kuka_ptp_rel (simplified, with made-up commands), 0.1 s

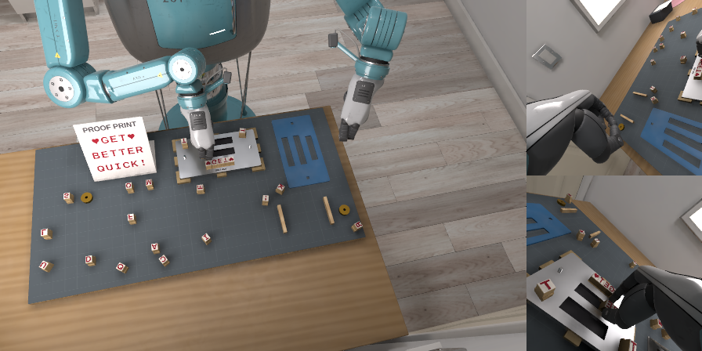R joints 40 16 -69 118 1 -102 73, 400 -26 48, -1 1 -100, 100 -5 -1, 3, tips 16 34 124, 16 58 125, 7 45 63. L joints 33 37 -7 120 49 -95 5, 482 270 185, 0 0 -100, -91 42 0, 0, tips 17 -42 106, 19 -54 107, 7 -44 68. Torso joints 295. Base. Camera 868 -30 876, -41 14 -90, 22 97 5

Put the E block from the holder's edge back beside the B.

R: GRIP(0.0)
R: SET_thumb({thumb_x 0.3, thumb_y -4.6, thumb_z 1.5})
R: SET_index({index_x -0.4, index_y 4.1, index_z 1.6})
